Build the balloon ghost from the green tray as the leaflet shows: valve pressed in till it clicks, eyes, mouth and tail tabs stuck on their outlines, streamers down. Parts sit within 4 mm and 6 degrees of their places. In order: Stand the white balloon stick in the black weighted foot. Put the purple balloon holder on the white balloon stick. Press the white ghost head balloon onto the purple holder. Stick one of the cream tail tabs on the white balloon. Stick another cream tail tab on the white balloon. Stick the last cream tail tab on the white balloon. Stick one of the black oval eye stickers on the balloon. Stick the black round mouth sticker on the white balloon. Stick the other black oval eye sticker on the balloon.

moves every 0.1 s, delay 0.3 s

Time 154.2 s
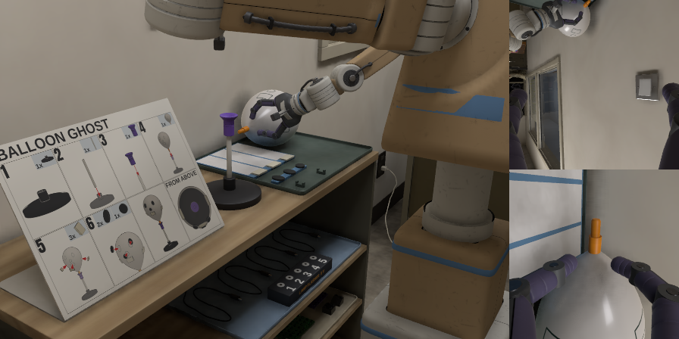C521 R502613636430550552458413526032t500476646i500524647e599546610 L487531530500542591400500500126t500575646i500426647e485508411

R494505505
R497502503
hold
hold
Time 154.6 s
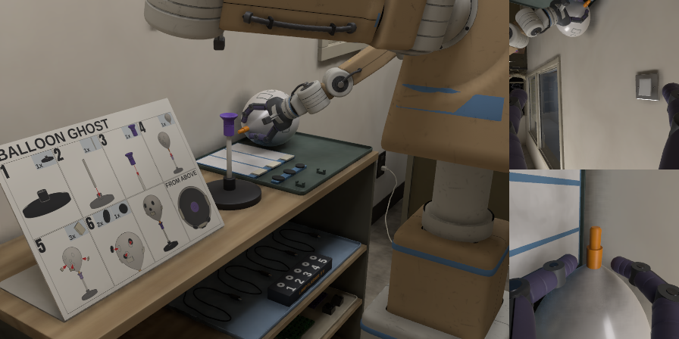C521 R497617640429550550458413527032t500476646i500524647e594548606 L487531530500542591400500500126t500575646i500426647e485508411

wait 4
R501497500
hold
hold
hold
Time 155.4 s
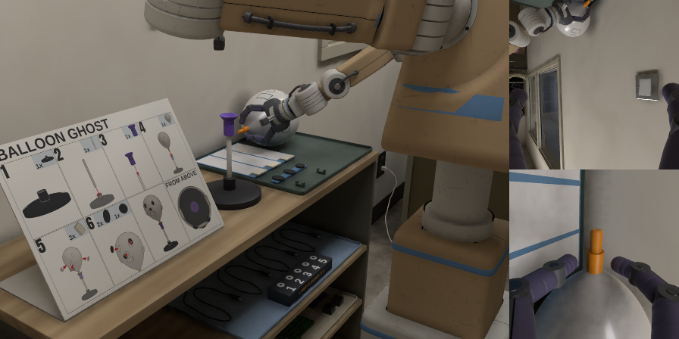C521 R497617641429550550458413527032t500476646i500524647e594548606 L487531530500542591400500500126t500575646i500426647e485508411

Rt500505500i500495500
hold
Rt500505500i500495500
Rt500505500i500495500
Rt500505500i500495500
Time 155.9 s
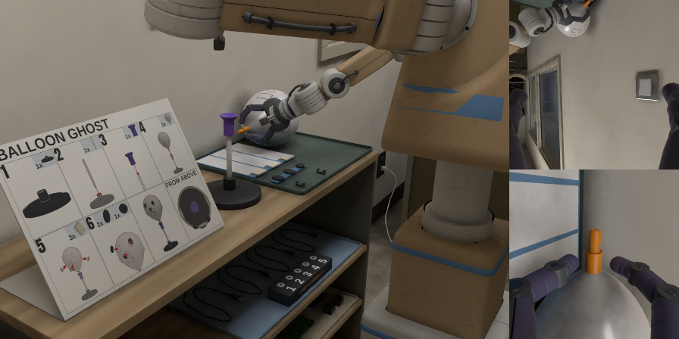C521 R497617641429550550458413527025t500479646i500521647e594548606 L487531530500542591400500500126t500575646i500426647e485508411

Rt500505500i500495500
Rt500505500i500495500
Rt500501499i500498499
Rt500509496i500486494
